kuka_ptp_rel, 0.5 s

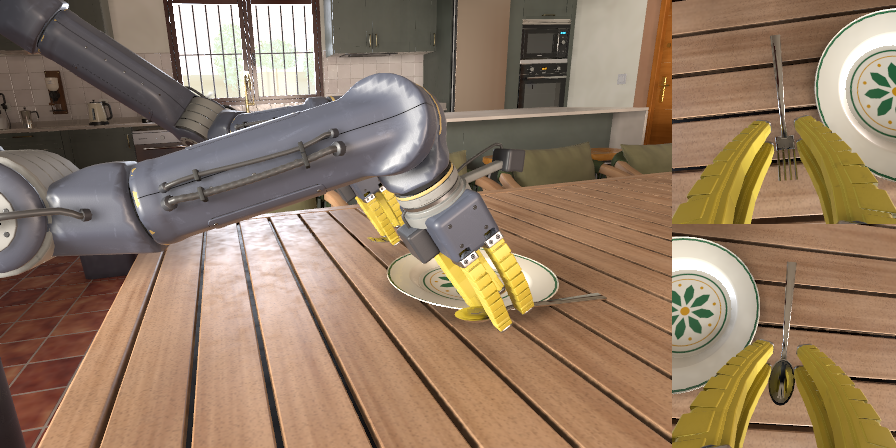R joints 41 1 -6 64 164 86 -33, 819 -184 56, 52 12 -85, 23 -97 0, 26. L joints 48 17 -56 75 49 -94 -93, 756 147 43, 50 12 -86, 23 -97 0, 26. Camera 635 -626 283, 1 96 -27, 100 -2 -4

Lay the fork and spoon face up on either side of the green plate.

R: PTP_REL {A1 2.19, A2 -4.18, A3 9.33, A4 -9.89, A5 -2.23, A6 -8.86, A7 -4.19}
R: GRIP(18.8)
L: PTP_REL {A1 -0.51, A2 -0.81, A3 -1.07, A4 -3.58, A5 -2.34, A6 4.48, A7 -1.58}
L: GRIP(18.9)
